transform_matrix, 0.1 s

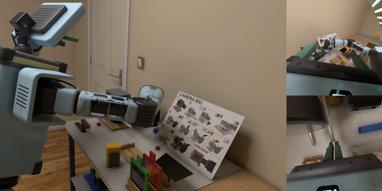R 570 -237 940, 9 27 -96, 95 -31 0, 6. L 311 39 1366, 44 -89 -15, -90 -43 -9, 110. Base. Camera -363 -989 1474, 74 60 -29, 64 -76 6
right matrix: 0.295 0.952 0.085 0.570 0.913 -0.307 0.269 -0.237 0.282 -0.001 -0.959 0.940; gripper: 0.006
left matrix: -0.017 -0.899 0.438 0.311 -0.180 -0.428 -0.886 0.039 0.984 -0.093 -0.155 1.366; gripper: 0.110
base: 0.000 0.000 0.000

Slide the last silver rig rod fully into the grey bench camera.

right matrix: 0.293 0.952 0.088 0.571 0.912 -0.306 0.273 -0.234 0.286 0.000 -0.958 0.941; gripper: 0.008
left matrix: -0.017 -0.899 0.437 0.311 -0.180 -0.428 -0.886 0.039 0.984 -0.093 -0.155 1.366
